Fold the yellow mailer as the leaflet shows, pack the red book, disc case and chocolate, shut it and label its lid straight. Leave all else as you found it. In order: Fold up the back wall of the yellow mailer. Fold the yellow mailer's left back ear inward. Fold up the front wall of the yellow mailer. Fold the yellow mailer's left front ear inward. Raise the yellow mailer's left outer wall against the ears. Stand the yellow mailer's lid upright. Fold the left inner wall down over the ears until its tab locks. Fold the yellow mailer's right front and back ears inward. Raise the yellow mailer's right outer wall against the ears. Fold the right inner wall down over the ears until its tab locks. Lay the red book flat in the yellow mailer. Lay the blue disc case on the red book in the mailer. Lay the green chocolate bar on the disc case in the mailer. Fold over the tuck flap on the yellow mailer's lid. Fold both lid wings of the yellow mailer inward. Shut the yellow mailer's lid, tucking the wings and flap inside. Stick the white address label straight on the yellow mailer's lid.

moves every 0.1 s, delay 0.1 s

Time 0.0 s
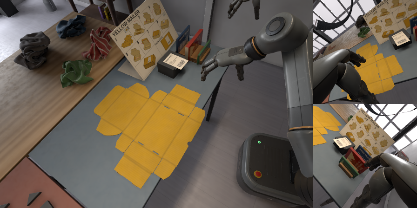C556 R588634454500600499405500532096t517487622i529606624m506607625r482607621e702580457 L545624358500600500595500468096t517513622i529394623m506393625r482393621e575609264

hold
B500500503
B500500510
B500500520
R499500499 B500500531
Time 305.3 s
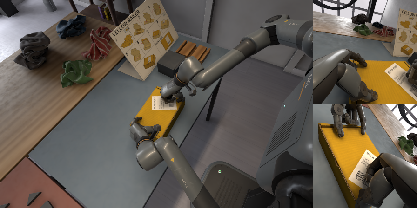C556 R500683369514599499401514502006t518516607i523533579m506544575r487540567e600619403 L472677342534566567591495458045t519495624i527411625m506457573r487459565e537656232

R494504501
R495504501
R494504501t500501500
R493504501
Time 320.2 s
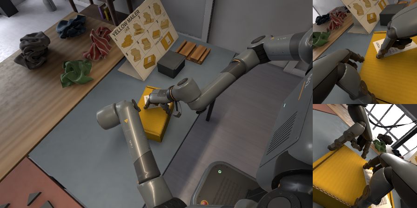C556 R482678359487599506408486538068t515486621i528598626m506544575r487540567e590632392 L457679350531595496531486406073t517515621i529393623m506457575r487459567e493638251

R495494501t506524506
R495494501t506524506 Lt503492503
R496496502t505523505 Li500504501
R499498501t502509501 Lt501490503i500502501
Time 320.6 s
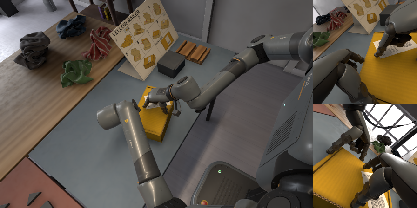C556 R481676359486599506409485538053t519501626i528598626m506544575r487540567e589631393 L458679350532595496531486406073t519516621i529396624m506457575r487459567e494639251

R500497500t500502500 L502505500
R500496500t498490498 Lt500489503
R500496500t496483497 Li500501500
Rt496484497e499496503 Lt499488503i500501500
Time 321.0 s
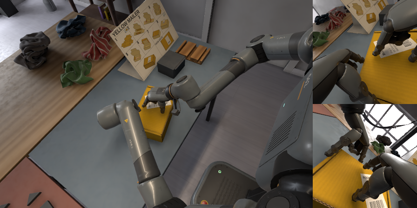C556 R480674359486599506409485538046t521508627i528598626m506544575r487540567e589631393 L458679350532595496530486406073t519515621i529396624m506457575r487459567e493639252

hold
Rt499495499 Lt499488504
Lt499487504
Lt499487504i500499500
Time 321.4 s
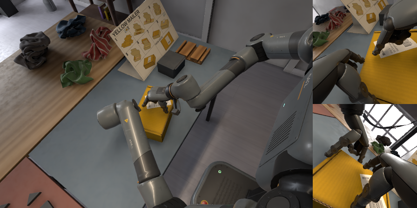C556 R481674359486599506409485538062t517492623i528598626m506544575r487540567e589630393 L458679350532595496530486406072t518515621i529396624m506457575r487459567e493638252

Lt499486504
R500500501
Lt498486504
hold
R499500501
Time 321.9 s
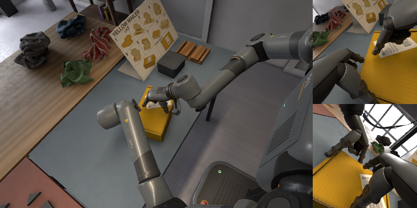C556 R481674359486599506409485538063t517491623i528598626m506544575r487540567e589630393 L458679350532595495530485406072t517514622i529395624m506457575r487459567e493638252

hold
Lt499486504
R508498498
R522493493
R532493490500499500500
R536497490500498500500
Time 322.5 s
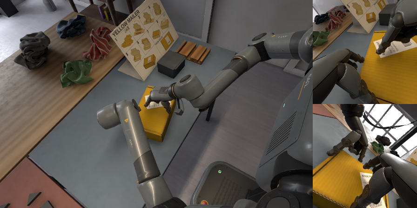C556 R485672358486599506409484538063t517491623i528598626m506544575r487540567e592630394 L458679350532595495530485406072t517514622i529395624m506457575r487459567e493638252

R536502491499498500500e529497505
R536504492499498499500e530495505 Lt499486504
R534506493500498499500e529495502
R532508493500498499500e527496500 Lt499485503
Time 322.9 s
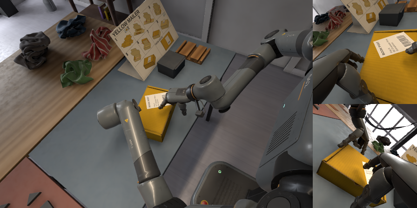C556 R501671354485599505408484536063t517491623i528598626m506544575r487540567e605629396 L458679350532595495530485406071t517513622i529395624m506457575r487459567e493639252

R525511494e522498499
R516514496500499500500e515500497
R508515498e509502497
R502515500e503503497
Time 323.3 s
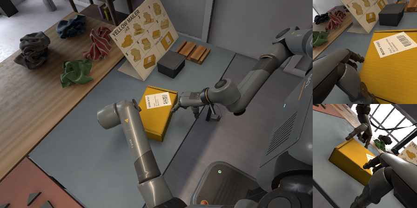C556 R513676351485599505407484533063t517491623i528598626m506544575r487540567e615628396 L458679350532595495530485406071t517513622i529394623m506457575r487459567e493638252

R499511501 Lt499486504
Li500502501
hold
hold
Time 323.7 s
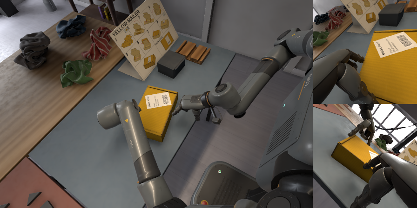C556 R514680351485599505407484533063t517491623i528598626m506544575r487540567e616629395 L458679350532595495530485406071t516513622i529394624m506457575r487459567e493638252

Lt500485504
R499502501501500503500 Li500503501
R499505502503500509500
R499507502505501512500
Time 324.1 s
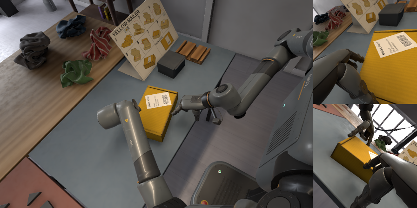C556 R513680351481598506408480533063t517491623i528598626m506544575r487540567e617629395 L458679350532595495530485406071t516513622i529394624m506457575r487459567e493638252

R500508501505500514500
R499507500504500511500
R498504501 Lt501485504
R496501502500500501500
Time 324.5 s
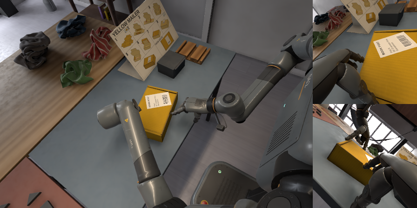C556 R513683351465593513413463532063t517491623i528598626m506544575r487540567e622632391 L458679350532595495530485406071t516513622i529394624m506457575r487459567e493638252

R495501503
R496501503 Lt501485503
R497501502
hold
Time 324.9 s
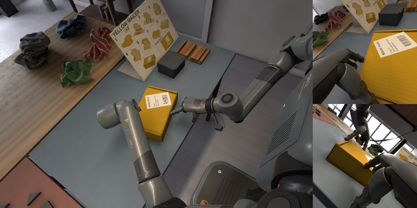C556 R511683352465593512413463532063t517491623i528598626m506544575r487540567e622632391 L458679350532595495530485406071t517513622i529394624m506457575r487459567e493638252

R498501501
R498501502
Li500504501
R499500501 Lt501486504
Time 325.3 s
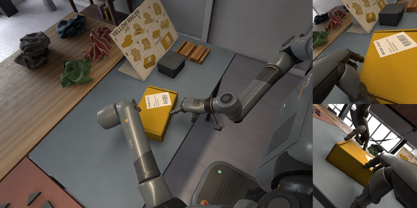C556 R510683352465593513413463532063t517491623i528598626m506544575r487540567e621633391 L458679350532595495530485406071t517513622i529394623m506457575r487459567e493638252

hold
hold
hold
R502499499499500498500
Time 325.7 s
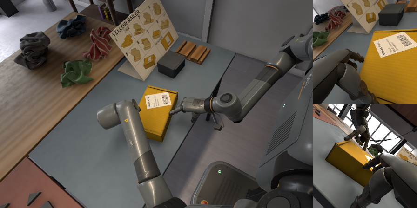C556 R510683352465593512413463532063t517491623i528598626m506544575r487540567e621633391 L458679350532595495530485406071t517513622i529395624m506457575r487459567e493638252

R505498499498500496500
R503496501497500492500e493493508
R499494502496500488500
R497493501495500485500
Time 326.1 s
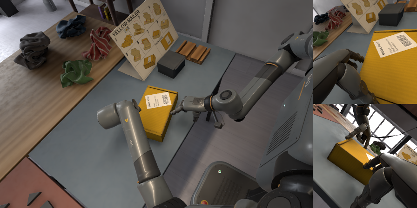C556 R512682352473596509410472533063t517491623i528598626m506544575r487540567e620631392 L458679350532595495530485406071t517513622i529395623m506457575r487459567e493638252

R498494501494500485500
R498493501494500486500 Lt501485504
R498494501495500487500
R498497501497500491500 Li500504501
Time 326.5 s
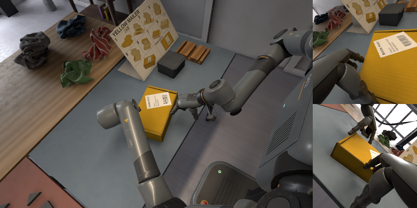C556 R512679352495600501406495534063t517491623i528598626m506544575r487540567e612629396 L458679350532595495530485406071t517513622i529395624m506457575r487459567e493638252

R498499501 Li500505501
R497500502 Li500506502
R497500502 Li499507502
R497500502 Li499508502
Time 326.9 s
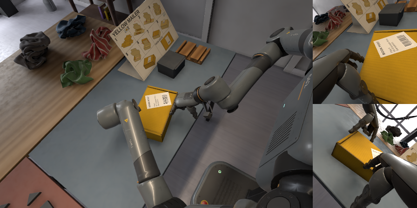C556 R511679352500600500406501534063t517491623i528598626m506544575r487540567e609628397 L458679350532595495530485406070t517513622i529396624m506457575r487459567e493638252

R497501502 Li499509502
Li499509502
Ri500505498 Lt501486504i499510503
Ri501506498 Li499511503
Ri501507498 Li499512503
Ri501508497
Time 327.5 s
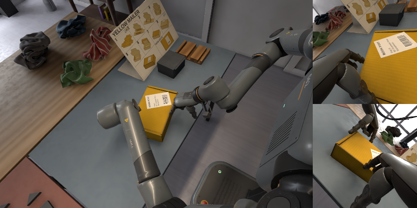C556 R510679352500600500406500534063t517491623i528597626m506544575r487540567e608628397 L458679350532595496530485406070t517513622i529398625m506457575r487459567e493638252

Li499512502
Ri501508497
Lt500486503
Ri501509496
Ri501510496
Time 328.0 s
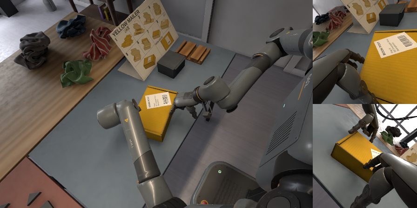C556 R511679352500600500406500534063t517491623i528598626m506544575r487540567e608628397 L458679350532595496531485406070t517514621i529399625m506457575r487459567e493638252

Ri501510496
Ri501511495 Lt501485504
Ri501511495 Lt501485504
Ri501513494
Ri501514494 Lt501484504
Ri501515493
Ri502515493
Ri502516492
Ri502515493 Lt501484504
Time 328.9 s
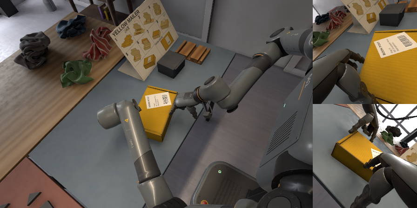C556 R511679352500600500406500534065t517491623i529601625m506544575r487540567e609628397 L458679350532595496531485406070t517514622i529398624m506457575r487459567e493638252

Ri502515493
Ri502515493
Ri502515493
Ri502515493 Lt502483504
Ri502515493
Ri502515493
Ri502515493 Lt501484504
Ri502515493 Lt501485504
R498500501i502514493 Lt501486504
R501499500i502514493
R499497500498500496500i501514493 Lt501486504
R496494502496500490500i501512494
R494493502495500487500i501511494e477492507
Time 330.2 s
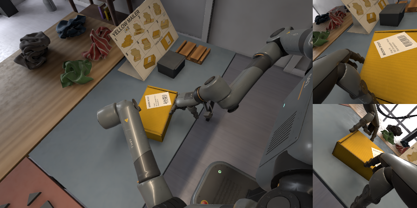C556 R512679352503600498406504534066t517491623i529604624m506544575r487540567e608628397 L458679350532595496531485406070t517514621i529399625m506457575r487459567e493638252

R493493502495500486500i501511494
R494494502495500486500i501511494
R494495502494500486500i501511494
R494497502496500489500i501511494 Lt501485504
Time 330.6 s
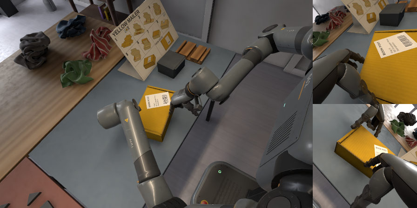C556 R511675352523597491409525533066t517491623i529605624m506544575r487540567e599625399 L458679350532595496531485406069t517514621i529399625m506457575r487459567e493638252

R495500502i501511494
Ri501511494
R496502502i501511494
R495502502i501511494
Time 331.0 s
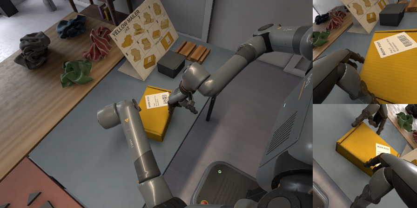C556 R510674352532594488412534532066t517491623i529604624m506544575r487540567e594624399 L458679350532595496531485406069t517513622i529398624m506457575r487459567e493638252

R495502502i501512494
Ri501513493
R496502502
Lt502485504
hold
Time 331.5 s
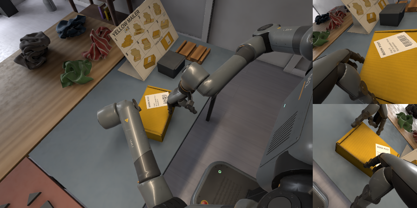C556 R510674353532594488412534532065t517491623i529602625m506544575r487540567e594624399 L458679350532595496531485406069t517513622i529398624m506457575r487459567e493638252

Lt502484504
hold
hold
hold
hold
hold
hold
hold
Lt501484504
hold
hold
hold
hold
hold
hold
hold
hold
hold
hold
Lt502484504
hold
hold
hold
hold
hold
hold
hold
Lt502485504
hold
hold
Lt501485504
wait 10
R500501500500500501500
R503500499501500504500
R504502499503500509500i501513493
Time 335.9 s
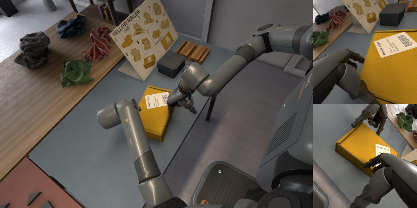C556 R510674353532594489411534532066t517491623i529603625m506544575r487540567e594624399 L458679350532595496531485406069t517513622i529398624m506457575r487459567e493638252

R503504499505500513500i501511494 Lt501485504
R503505499506500515500i501511494
R502506499506500516500i501508495
R504508498505500516500i499494502 Li499509502
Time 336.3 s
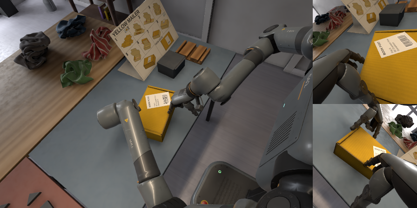C556 R511675352515599495407516534069t517491623i530611622m506544575r487540567e602626399 L458679350532595496531485406067t518512622i528401625m506457575r487459567e493638252

R505508498505500515500i499491503 Lt500488503
R505508498506500515500i499493503e522504494
R504508499505500514500
R502505499503500508500
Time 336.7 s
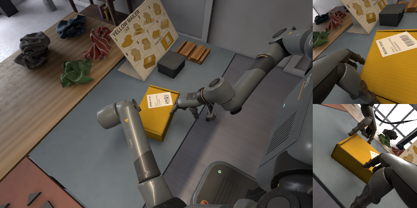C556 R512679352491600503406491534064t517491623i528600625m506544575r487540567e613628396 L458679350532595496530485406065t518511622i528403626m506457575r487459567e493638252

R501502500501500503500 Lt499489502
Li499507501
Lt499490502
Li499506501
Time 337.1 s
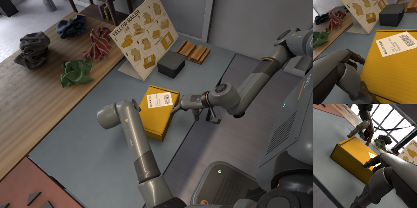C556 R513680351484599505407483534065t517491623i529602625m506544575r487540567e616629395 L458679350532595496530486406065t518512622i528403626m506457575r487459567e494639252

Rt500501500 Lt498490503
Rt502513501
Rt503525502
Rt503525501
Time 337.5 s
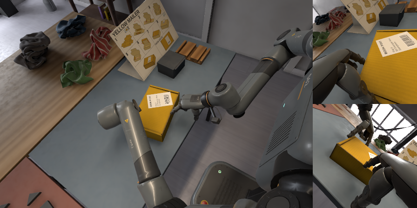C556 R513680352484599505407483534058t518498624i529602625m506544575r487540567e616629395 L458679350532595496530486406065t516512622i528403626m506457575r487459567e494639251

Rt503522499
Lt501492502
Lt502492502
hold
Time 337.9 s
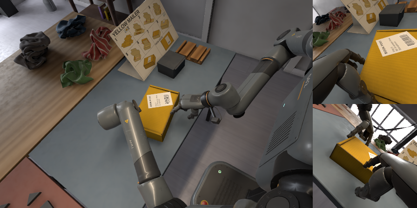C556 R513680352484599505407483534033t521524624i529602625m506544575r487540567e616629395 L458679350532595496530486406065t515511622i528403626m506457575r487459567e494639251

Lt502493502
Lt502493502
hold
Lt503494502
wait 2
R500500500
R500501500501500502500
R500504500503500506500
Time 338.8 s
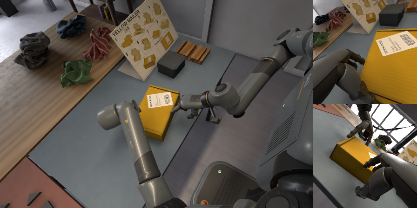C556 R512680352483598506408482534031t521525624i529602625m506544575r487540567e616629395 L458680350532595496530486406065t517512622i528404626m506457575r487459567e494639251

R500507500504500511500 Li499504501
R500507500504500513500
R501508500505500513500
R500508500505500513500
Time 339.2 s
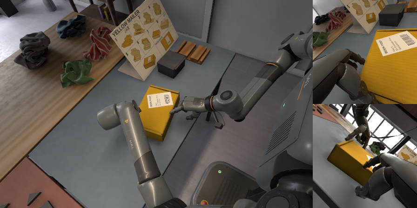C556 R512682352470595511411468533031t521525624i529602625m506544575r487540567e621631392 L458680350532595496530486406065t517512622i528404626m506457575r487459567e494639251

R500509500505499513500 Li499503500
R500509501505499513500e505504495
R500507501504500511500 Lt502494501i500502500
R499504501
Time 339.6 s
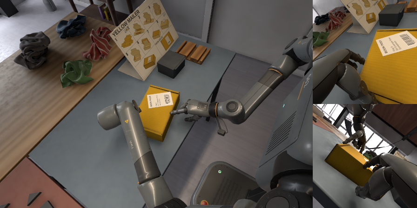C556 R511686352450585518420447529031t521525624i529602625m506544575r487540567e624634388 L458680350532595496530486406065t517511622i528404626m506457575r487459567e494639251

R497502501500500502500
R496500501 Li500503501
R497500501
R496501502 Lt502496501
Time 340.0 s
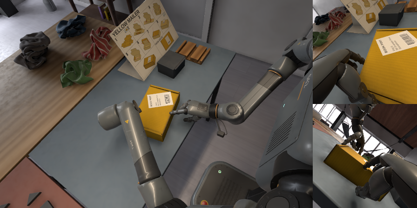C556 R510686352447583519422444529031t521525624i528600625m506544575r487540567e624635388 L458680350532595496530486406064t517511622i528403626m506457575r487459567e494639251

R496501502 Li500504501
Lt502497501
Lt501498500
hold
Li500503500
Lt502497501
hold
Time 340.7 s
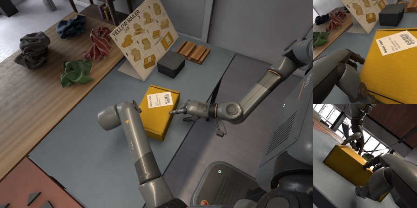C556 R510686352446582519423443529030t521525624i528599626m506544575r487540567e624635388 L458680350532595497530487406064t517510622i528402626m506457575r487459567e494639251

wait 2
Lt501497500
Li499505501
Lt501498500
Li499506501
hold
Li499507502
hold
Li499507502
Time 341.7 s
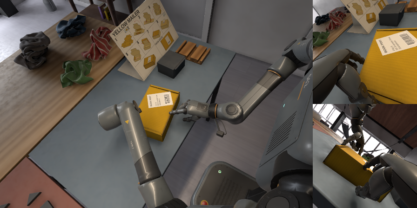C556 R510686352446582519423443529030t521525624i528599626m506544575r487540567e624635388 L458680350532595497531487406064t517510622i528403626m506457575r487459567e494639251

hold
hold
Li500506501
Li500505501
Li500504500
Li500503500
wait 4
Lt502498501i500504501
Li500505501
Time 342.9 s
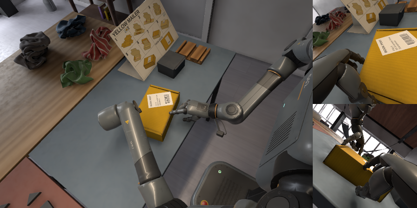C556 R510686352446582519423443529030t521525624i528599626m506544575r487540567e624635388 L458680350532595497531487406065t517511622i528403626m506457575r487459567e494639251

hold
hold
Li500505501
hold
Lt502498500i500506501
hold
hold
Lt502497501
Li500507501
hold
hold
Lt502497500
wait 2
Li499507502
hold
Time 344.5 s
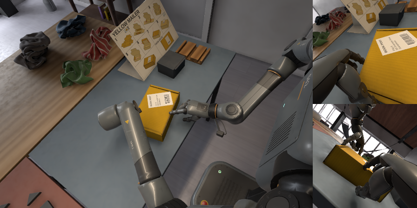C556 R510686352446582519423443529030t521525624i528599626m506544575r487540567e624635388 L458680350532595497530487406064t517510621i528403625m506457575r487459567e494639251

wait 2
Li499506501
hold
Li500505501
Li500504501
hold
R500500500500501498500 L501500501i500504501
R504498498500503498500 L498497500i500503500
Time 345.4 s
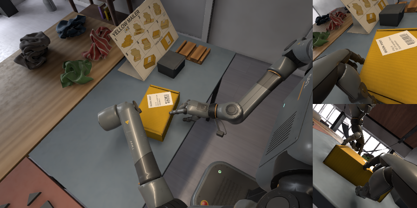C556 R510686352446582519423443529030t521525624i528599626m506544575r487540567e624635388 L458680350532595497531487406064t517510621i528402626m506457575r487459567e494639251

R506498496500504499500 L497493501t501498501i500502500
R507499497 L499489502
R505501498 L502490504i500494499
R503504500 L504495507t499503500i501491498
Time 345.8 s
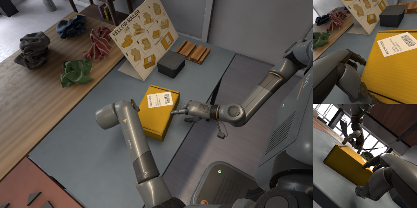C556 R512685351448583521423444532031t521525624i529601625m506544575r487540567e625636386 L457677350532595497530486406062t518509622i528405626m506457575r487459567e493638251

R501504501 L504500507t499504500i501492498
R499503501 L503504503t499504500
R499502501 L502505499
R499501500 L501504498
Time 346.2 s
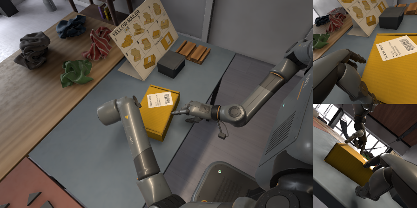C556 R513687352448583521423444532031t521525624i529601625m506544575r487540567e625636386 L459677353532595496530486406070t517513622i529396624m506457575r487459567e493638253

R499500500 L500503499
L500504500
R499500501 L500504500t499500500
hold
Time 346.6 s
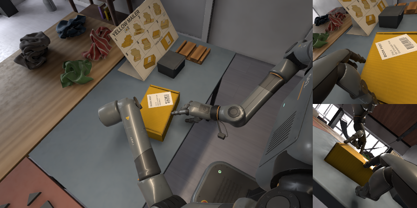C556 R512687352448583521423444532031t521525624i529601625m506544575r487540567e625636386 L459678352532595496530486406071t518514622i529395624m506457575r487459567e493638253

hold
Lt499498501
hold
Lt498497501
hold
R500500499
Lt499497501
Lt499496501
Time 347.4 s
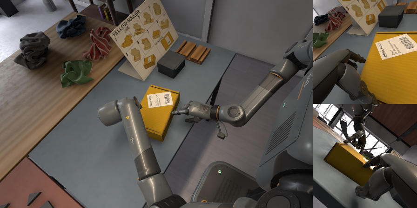C556 R512687352448583521423444532031t521525624i529601625m506544575r487540567e625636386 L459678352532595496530485406072t517514621i529395624m506457575r487459567e493638253

hold
hold
R500500501 L501504500501502500500
R500500502 L502504500501504500500
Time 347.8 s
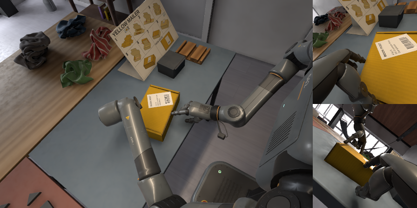C556 R512687352448583521423444532031t521525624i529601625m506544575r487540567e625636386 L459678352532595496530485406071t517514621i529395624m506457575r487459567e493638253

R499500503 L502504500501503500500
R498500502 Lt498495502
R497500501
R497500501 Li500499500
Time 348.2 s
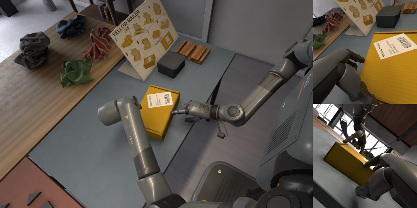C556 R512687352448583521423444532031t521525624i529601625m506544575r487540567e625636386 L460678353532595495526485405072t517514621i529395624m506457575r487459567e493638254

R497500501
R496500502 Lt498495502
hold
hold
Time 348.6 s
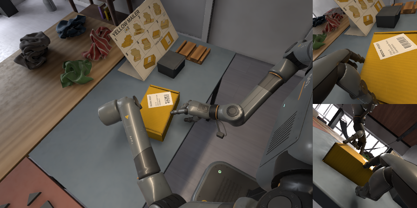C556 R511687353448583521423444531030t521525624i528599626m506544575r487540567e625636386 L460678352532595494527485405071t517513622i529395624m506457575r487459567e493638254

hold
R501501500 Lt499494502
R503502499
R502502499
R501502500
